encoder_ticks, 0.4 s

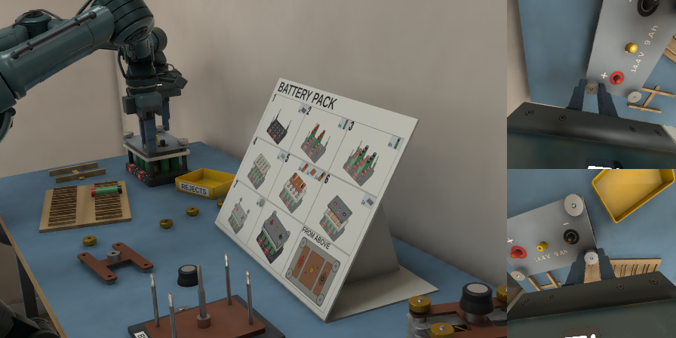R joints 113 1 -117 82 -62 69 74, 452 46 97, 1 0 -100, -6 -100 0, 23. L joints 102 35 -105 82 -79 84 -45, 534 194 98, 0 0 -100, -100 0 0, 23. Torso joints 292. Base. Camera -33 -1374 485, 44 85 -29, 88 -48 -5
3338,2058,718,2983,1344,2836,2891,23,3206,2448,854,2984,1148,2998,1538,23,292,0,0,2048

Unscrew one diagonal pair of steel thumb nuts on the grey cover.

3287,2081,785,2983,1273,2886,2270,0,3230,2442,817,2982,1173,2981,2179,0,293,0,0,2048
